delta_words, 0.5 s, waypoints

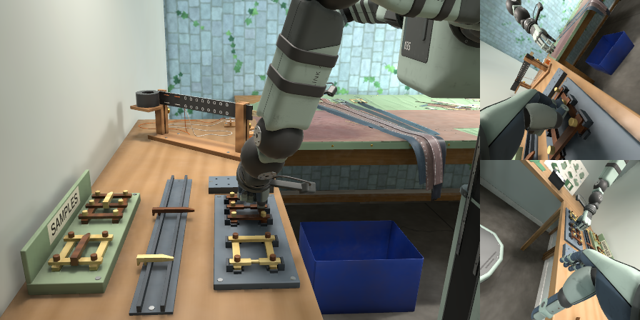R 145 331 1062, 1 100 0, -38 1 -92, 81, tips 13 -10 103, 18 89 104, 3 90 105, -11 90 102. L 26 378 754, -11 98 16, 5 16 -99, 0, tips 29 -57 82, 18 -36 53, 4 -34 54, -8 -32 49. Base. Camera 399, 0 34 94, 100 -1 0

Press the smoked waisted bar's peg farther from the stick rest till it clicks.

R right 0 L right 1 down 9 tipnear 1t500507509i500500500m500500500r500500500
